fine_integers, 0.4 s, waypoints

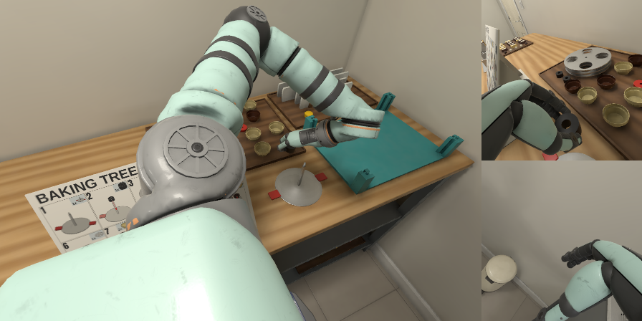R 402 -541 383, 0 0 -100, 100 0 0, 81, tips 13 -10 103, 18 89 104, 3 90 105. L 329 437 158, 12 48 -87, 97 -24 0, 25, tips 13 -20 105, 18 -56 106, 3 -57 105. Base. Head 67 48. Camera 36 72 612, 24 61 -75, 92 -39 -3
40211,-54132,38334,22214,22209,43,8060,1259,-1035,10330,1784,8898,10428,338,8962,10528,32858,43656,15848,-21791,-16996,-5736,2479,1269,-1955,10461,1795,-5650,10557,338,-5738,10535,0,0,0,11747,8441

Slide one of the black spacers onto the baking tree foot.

40219,-54215,38288,22217,22215,57,8060,1258,-1031,10331,1784,8896,10429,337,8960,10529,35484,38988,14260,-21772,-17166,-5685,1005,1293,-2639,10360,1768,-5218,10466,341,-5545,10511,3,-1,0,11743,8439
